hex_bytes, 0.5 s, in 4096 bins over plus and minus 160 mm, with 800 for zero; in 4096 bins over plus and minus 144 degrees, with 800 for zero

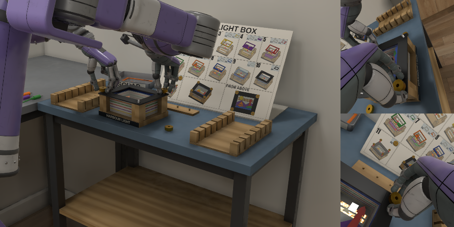R -10 412 1383, 0 100 -1, 59 1 81, 23, tips 16 29 124, 24 66 125, 6 68 125, -10 42 58. L -198 412 1381, 0 100 1, -97 -1 25, 23, tips 17 -28 124, 24 -65 125, 6 -66 125, -10 -41 58. Base. Camera 503, 1 34 94, 100 -2 0

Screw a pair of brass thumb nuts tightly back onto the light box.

7F57FE7FA8047FC56FD957F481A8008007C58018007C08008007E786580A8007FD7FF7FF573D477E07EC81280083180080D8328007FE815864800800800
